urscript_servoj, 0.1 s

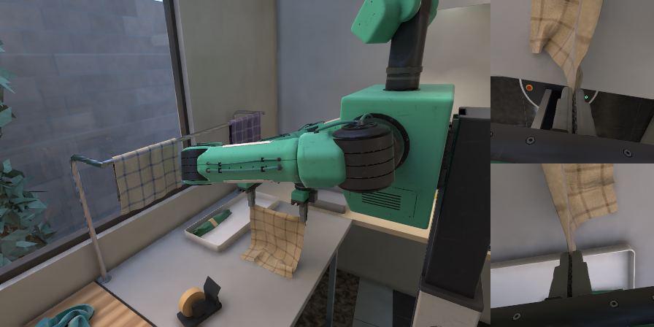R joints 67 22 -83 97 69 -92 -105, 541 -30 196, 0 -1 -100, 0 100 -1, 2. L joints 81 10 -108 124 72 -79 118, 315 -32 197, -1 0 -100, 1 -100 0, 2. Torso joints 793. Base. Camera -40 773 730, 56 -75 -34, -81 -58 -5
servoj([1.1749, 0.3759, -1.4538, 1.7017, 1.1994, -1.5986, -1.8407]) # right
rq_move(250) # right
servoj([1.4144, 0.1667, -1.8901, 2.1601, 1.2497, -1.3782, 2.0548]) # left
rq_move(250) # left
set_torso([0.793])
set_base([0.000, 0.000, 0.0000])

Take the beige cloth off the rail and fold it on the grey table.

servoj([1.2101, 0.3982, -1.4237, 1.7363, 1.2435, -1.6422, -1.8382]) # right
rq_move(254) # right
servoj([1.4506, 0.1456, -1.8293, 2.1628, 1.3203, -1.4133, 2.0604]) # left
rq_move(255) # left
set_base([0.000, 0.000, 0.0004])
